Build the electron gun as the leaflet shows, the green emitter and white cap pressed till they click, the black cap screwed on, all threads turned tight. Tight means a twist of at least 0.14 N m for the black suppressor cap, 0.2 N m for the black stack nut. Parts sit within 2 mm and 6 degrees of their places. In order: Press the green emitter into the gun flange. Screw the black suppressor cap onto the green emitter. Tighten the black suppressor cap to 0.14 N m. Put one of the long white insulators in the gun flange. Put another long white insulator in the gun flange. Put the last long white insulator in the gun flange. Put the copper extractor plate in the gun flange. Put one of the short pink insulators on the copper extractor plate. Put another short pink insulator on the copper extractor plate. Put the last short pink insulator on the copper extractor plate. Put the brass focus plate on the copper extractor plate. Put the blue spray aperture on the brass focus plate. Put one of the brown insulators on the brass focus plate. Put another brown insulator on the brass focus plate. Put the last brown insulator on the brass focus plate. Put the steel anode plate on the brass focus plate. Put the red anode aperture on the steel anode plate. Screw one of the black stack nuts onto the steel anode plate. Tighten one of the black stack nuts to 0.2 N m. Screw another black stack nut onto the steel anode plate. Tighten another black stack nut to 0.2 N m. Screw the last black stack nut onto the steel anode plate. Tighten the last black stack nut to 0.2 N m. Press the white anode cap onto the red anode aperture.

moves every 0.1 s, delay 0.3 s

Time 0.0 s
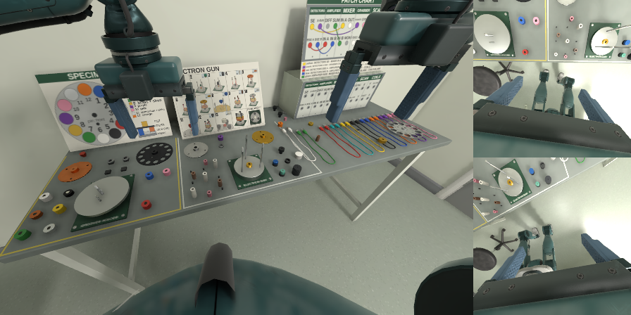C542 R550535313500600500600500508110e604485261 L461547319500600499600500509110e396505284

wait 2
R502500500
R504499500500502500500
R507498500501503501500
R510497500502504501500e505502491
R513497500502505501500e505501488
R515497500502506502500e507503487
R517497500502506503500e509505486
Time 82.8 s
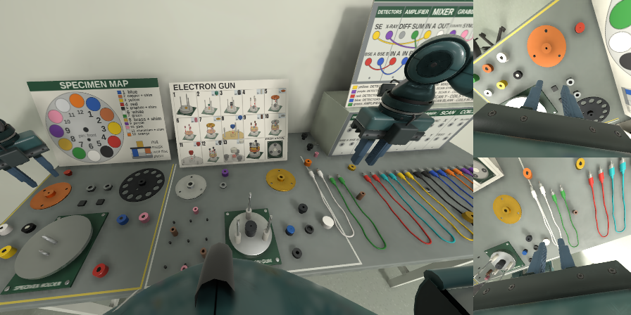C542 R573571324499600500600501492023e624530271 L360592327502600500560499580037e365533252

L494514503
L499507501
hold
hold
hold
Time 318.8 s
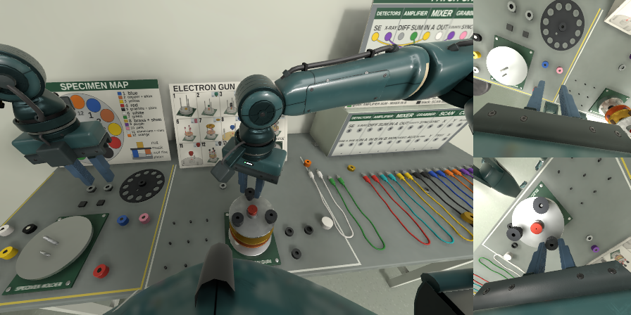C542 R504581309500600500415500552024e578514309 L422571309500600499597500525029e368533259

R495500499500553502500e497490496
R495500500500553502500e497490496
R497500500500554501500e497489496
R498500500500554501500
R498500500501554501500e496487495
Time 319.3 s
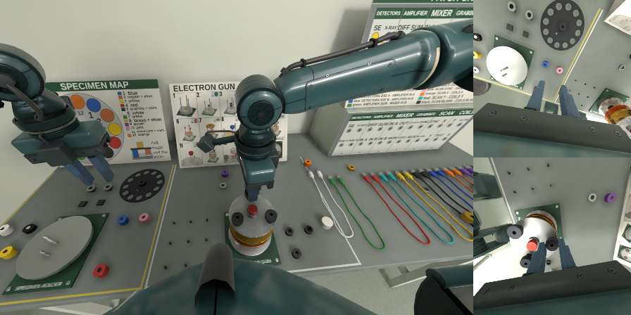C542 R504581309500600500494500600024e577508307 L422571309500600499597500525029e368533260

R499500500500554500500
R499500499500555500500e494486493
R499500499500552500500
R499500498500533500500
hold
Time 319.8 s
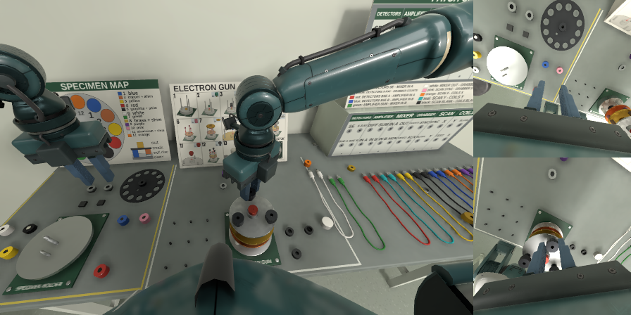C542 R504581309500600500578500562025e575503305 L422571309501600499597500525029e368533260

R498500499500503501500
hold
R498500499500505501500
R498500499500524501500e496491496
R499500499500545501500
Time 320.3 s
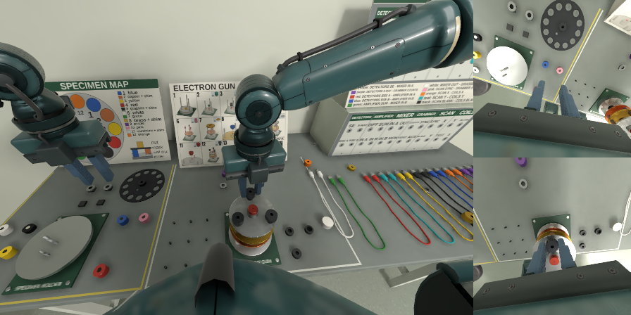C542 R504581309500600500598500518024e574499303 L422571309501600499597500525029e368533260

R498500499500555500500e491483491
R498500499500557500500
R499500500500558500500e489482489
R499500501500555501500
R499500501500535500500
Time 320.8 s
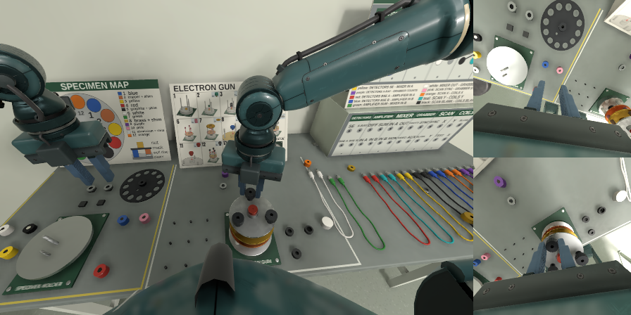C542 R504581309500600500594500466024e572494301 L422571309501600499597500524029e368533260

R499500501500514500500
hold
hold
R500500501501500500510
R500500501501500500507
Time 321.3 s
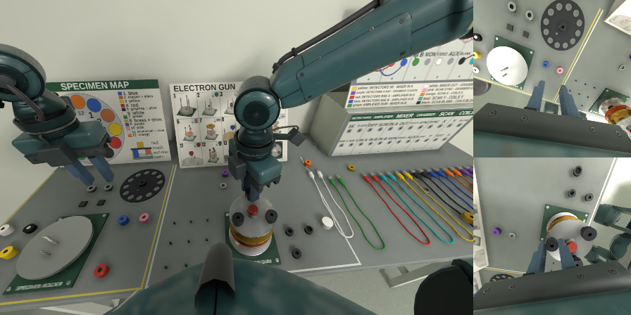C542 R504581309500600499548499412024e568488297 L422571309501600499597500525029e368533260

R500500500
hold
R500499500
R501492500500499500500
R504485500500498500500
R517484499500495500503
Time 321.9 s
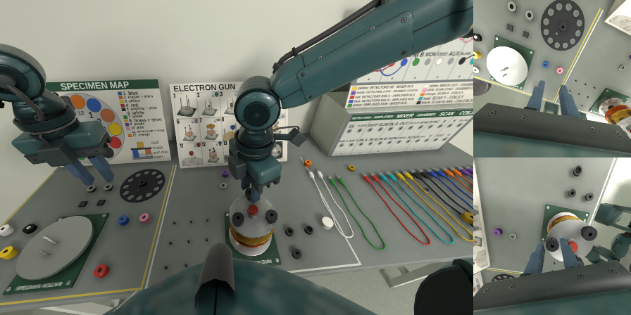C542 R504581309499600500547500412031e568488296 L422571309501600499597500525029e368533260

R533490499500491500504e535501486
R546500499500488500500e546507485
R553510499500487500500e554521488
R555517499500487500500e561539491
R553522499500487500505e561552489
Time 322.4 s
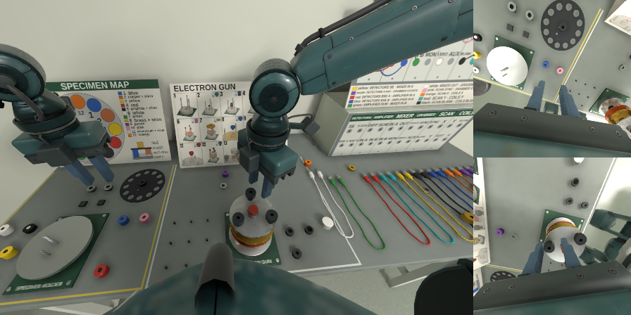C542 R511575308499600500554501416035e577487292 L422571309501600499597500525029e368533260

R551525500500487499500e557558484
R550528500500487499500e551559477
R548531500500487499500e542555472
R544534500500487499503e533547469
R536534500500488499500e524538472
